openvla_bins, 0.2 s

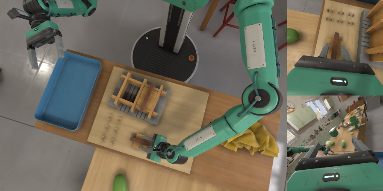R -330 -122 697, 25 96 -15, -90 28 34, 110. L -4 226 966, -65 -5 76, 32 -93 21, 40. Camera 1051, -2 -22 -97

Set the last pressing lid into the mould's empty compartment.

128 128 128 128 128 128 255 128 130 135 128 128 128 93
